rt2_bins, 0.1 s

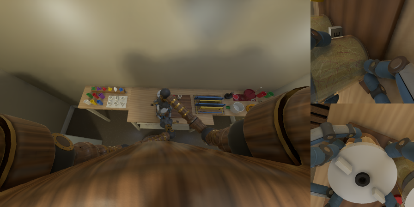R 467 -110 157, 0 1 -100, 86 -51 0, 108, tips 0 -63 178, 63 -1 178, 1 65 178, -64 1 178. L 407 -119 42, 76 10 -64, -35 -77 -54, 78, tips 0 17 179, 80 1 180, -2 -81 179, -17 0 179. Camera 92 -7 1130, 40 -3 -92, -8 -100 0

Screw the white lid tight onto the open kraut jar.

0 128 128 128 128 128 128 133 128 128 128 128 128 128 128 128 128 128 128 128 128 128 128 128 128 128 124 128 128 128 131 129 128 127 125 128 128 128 128
